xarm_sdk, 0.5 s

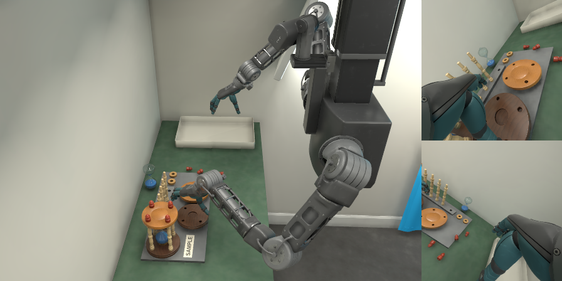R 399 -423 295, 0 0 -100, 100 0 0, 96, tips 15 -12 123, 21 106 124, 4 106 125, -13 107 122. L 523 -7 92, 0 -1 -100, -82 58 -1, 96, tips 15 33 109, 21 -127 110, 4 -127 111, -13 -128 107. Base. Camera 373 1139 1184, 5 -83 -56, -100 -5 -1
right.set_servo_cartesian([399.2, -422.9, 295.1, 180.0, -0.1, 90.0])
right.set_gripper_position(850)
right.move_thumb(14.9, -12.0, 123.1)
right.move_index(21.1, 105.6, 124.2)
right.move_middle(3.9, 106.3, 125.3)
right.move_ring(-12.5, 106.7, 121.6)
left.set_servo_cartesian([522.7, -7.3, 91.9, -179.7, -0.3, -125.4])
left.set_gripper_position(850)
left.move_thumb(15.2, 33.3, 108.8)
left.move_index(20.9, -126.9, 109.5)
left.move_middle(3.8, -127.3, 110.7)
left.move_ring(-12.6, -127.6, 107.0)
base.move(0.0, 0.0, 0.0)

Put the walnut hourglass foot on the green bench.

right.set_servo_cartesian([399.2, -423.0, 295.1, 180.0, -0.1, 90.0])
left.set_servo_cartesian([522.9, -7.5, 63.8, -179.6, -0.3, -125.4])
left.move_thumb(15.3, 30.4, 111.2)
left.move_index(20.9, -123.3, 112.7)
left.move_middle(3.8, -124.3, 113.8)
left.move_ring(-12.6, -124.7, 110.0)
base.move(0.1, 0.2, 0.0)
